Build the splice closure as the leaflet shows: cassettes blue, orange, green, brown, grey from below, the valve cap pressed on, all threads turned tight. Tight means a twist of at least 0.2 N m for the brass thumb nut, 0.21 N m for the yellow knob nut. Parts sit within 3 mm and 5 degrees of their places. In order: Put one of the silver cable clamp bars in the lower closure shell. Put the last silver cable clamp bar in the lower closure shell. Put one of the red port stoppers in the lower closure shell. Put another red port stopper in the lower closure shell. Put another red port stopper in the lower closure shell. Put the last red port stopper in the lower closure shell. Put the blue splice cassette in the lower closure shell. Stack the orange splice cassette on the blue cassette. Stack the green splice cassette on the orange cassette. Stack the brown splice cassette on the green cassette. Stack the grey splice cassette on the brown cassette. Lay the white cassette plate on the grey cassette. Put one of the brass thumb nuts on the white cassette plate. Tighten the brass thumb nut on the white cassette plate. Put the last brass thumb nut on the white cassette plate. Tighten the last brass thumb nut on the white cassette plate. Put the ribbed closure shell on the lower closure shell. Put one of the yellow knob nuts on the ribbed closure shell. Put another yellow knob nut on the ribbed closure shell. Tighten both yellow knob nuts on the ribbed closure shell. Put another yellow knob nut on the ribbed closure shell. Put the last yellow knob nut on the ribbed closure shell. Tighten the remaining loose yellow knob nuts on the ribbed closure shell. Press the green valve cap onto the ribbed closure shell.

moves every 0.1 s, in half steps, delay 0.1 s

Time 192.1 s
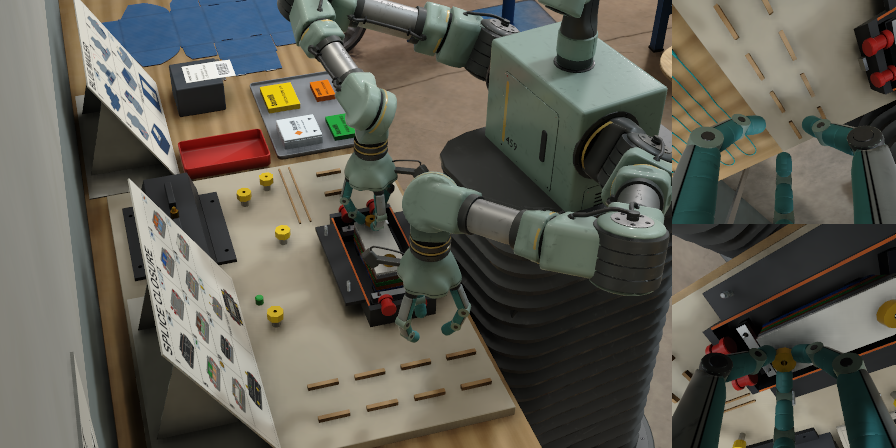C539 R509802624500600500427500432019t500482646i516508646m486509646e483717683 L528784536500600500475500597044t500530647i526485647m474485647e588718499

R501498502498640501500
R501498502498640501500
R503498501498640501500
R503500501500640500500
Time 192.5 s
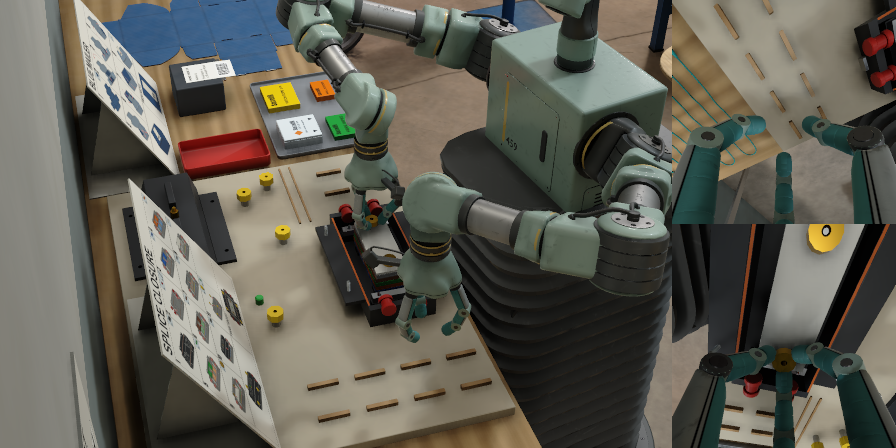C539 R510802624500600500401500511019t500482646i515509645m485509645e482722685 L528784535500600500475500597044t500530647i526485647m474485647e588718499

R503500501500640500500
R503498501500638500500
R503498501500638500500e494526502
R503500501500638500500
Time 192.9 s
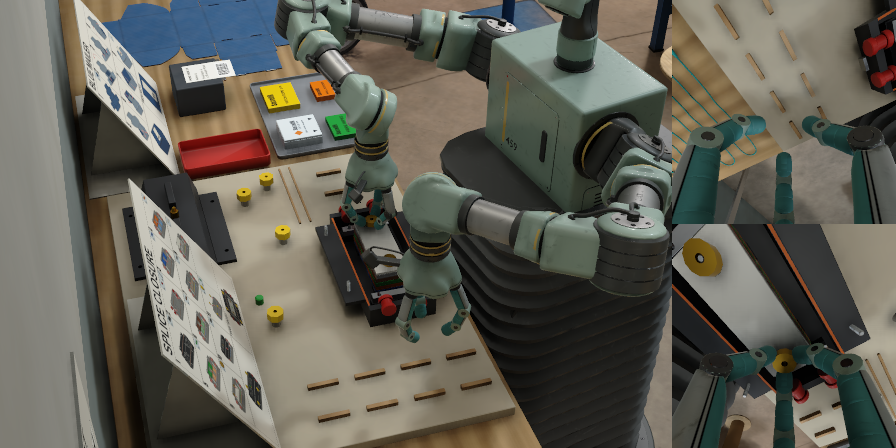C539 R510802623500600500444500583019t500483645i515509645m485509646e480727685 L528784535500600500475500597044t500530647i526485647m474485647e588718499

R503500501500638500500
R503500501500638500500
R503500501500638500500
R503498501500640500500
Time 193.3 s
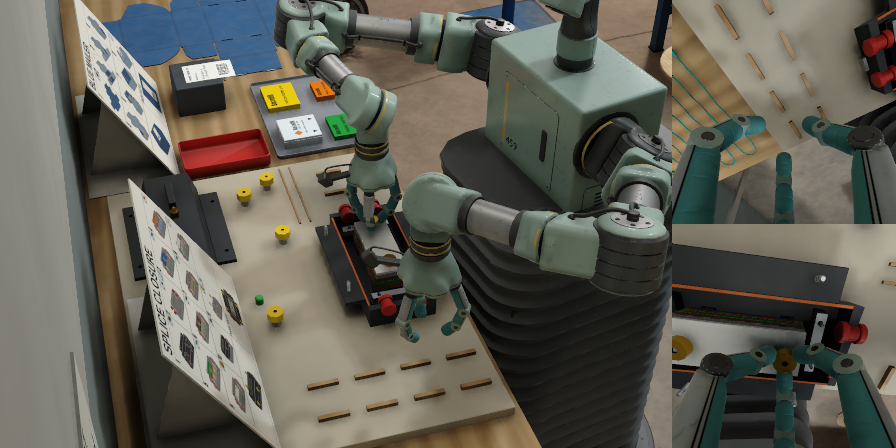C539 R510802623500600499536500593019t500483645i515509645m485509645e479734686 L528784535500600500475500597044t500530647i526485647m474485647e588718498

R503498501500640500500
R503500501500638500500
R502500499500638500500
R502498499500638500500
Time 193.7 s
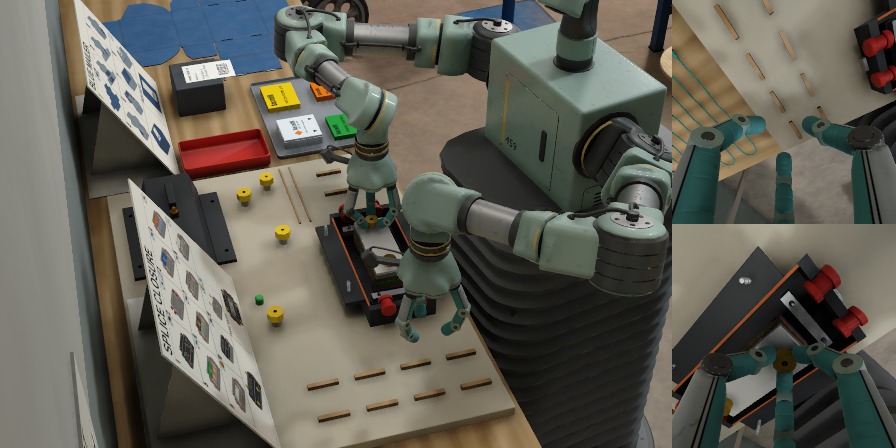C539 R510802623500600500594501534019t500483645i515509645m485509645e478741686 L528784535500600500475500597044t500530647i526485647m474485647e588718498

R502498499500638500500
R502500499500638500500
R502500499500638500500
R502500499500638500500
